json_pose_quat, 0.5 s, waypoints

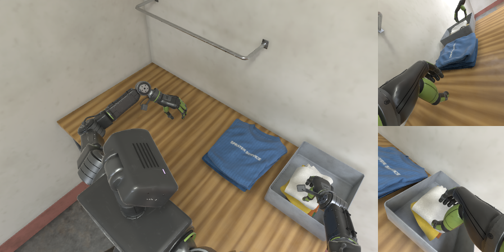R 590 -337 946, 9 19 -98, 96 24 13, 54, tips 15 13 124, 21 81 125, 4 81 125, -13 82 122, -28 84 109. L 519 323 976, 16 -23 -96, -55 78 -28, 40, tips 15 -20 124, 21 -75 125, 4 -75 126, -13 -75 122, -27 -77 109. Base. Camera -87 -292 1924, 48 43 -76, 66 -75 0
{"right": {"position": [0.590, -0.337, 0.946], "rotation": [0.025, -0.608, -0.787, -0.103], "gripper": 0.054, "thumb": [0.015, 0.013, 0.124], "index": [0.021, 0.081, 0.125], "middle": [0.004, 0.081, 0.125], "ring": [-0.013, 0.082, 0.122], "little": [-0.028, 0.084, 0.109]}, "left": {"position": [0.519, 0.323, 0.976], "rotation": [0.041, -0.300, 0.943, -0.136], "gripper": 0.040, "thumb": [0.015, -0.020, 0.124], "index": [0.021, -0.075, 0.125], "middle": [0.004, -0.075, 0.126], "ring": [-0.013, -0.075, 0.122], "little": [-0.027, -0.077, 0.109]}, "base": [0.000, 0.000, 0.000]}

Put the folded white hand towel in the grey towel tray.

{"right": {"position": [0.581, -0.348, 0.992], "gripper": 0.053, "middle": [0.004, 0.082, 0.125]}, "left": {"position": [0.518, 0.323, 0.976], "rotation": [0.038, -0.300, 0.943, -0.136], "index": [0.021, -0.074, 0.125], "middle": [0.004, -0.074, 0.126], "ring": [-0.013, -0.074, 0.122], "little": [-0.027, -0.076, 0.109]}}
